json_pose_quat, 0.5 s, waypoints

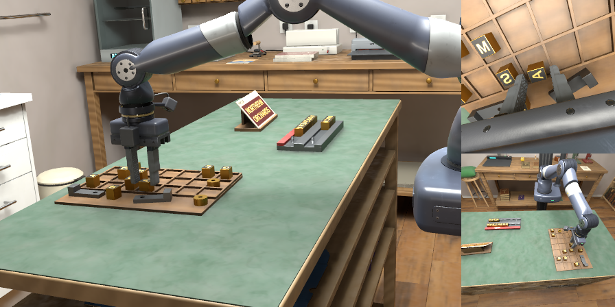R 688 183 896, 0 0 -100, -100 -2 0, 36. Base. Camera 13 1096 1243, 45 -86 -26, -89 -45 -6
{"arm": {"position": [0.688, 0.183, 0.896], "rotation": [0.003, 0.715, -0.699, -0.001], "gripper": 0.036}, "base": [0.000, 0.000, 0.000]}

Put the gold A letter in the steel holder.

{"arm": {"position": [0.688, 0.182, 0.890], "rotation": [0.005, 0.716, -0.698, -0.002], "gripper": 0.000}}
